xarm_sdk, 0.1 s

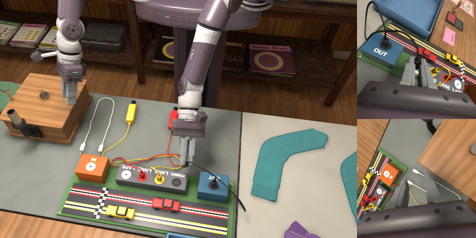R 457 -358 208, 37 -15 -92, -72 -67 -18, 37. L 577 32 120, 79 6 -61, 22 -95 20, 13. Base. Camera 1037 83 891, -62 -10 -78, -15 99 0
right.set_servo_cartesian([457.0, -358.4, 208.4, -169.1, -20.9, -50.7])
right.set_gripper_position(332)
left.set_servo_cartesian([576.6, 31.7, 119.8, 161.8, -50.1, 27.2])
left.set_gripper_position(115)
base.move(0.0, 0.0, 0.0)

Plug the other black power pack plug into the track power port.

right.set_servo_cartesian([457.3, -358.9, 208.1, -169.1, -20.8, -50.7])
left.set_servo_cartesian([595.2, 11.1, 107.0, 174.8, -64.6, 14.2])
left.set_gripper_position(2)
base.move(0.0, -0.1, 0.0)
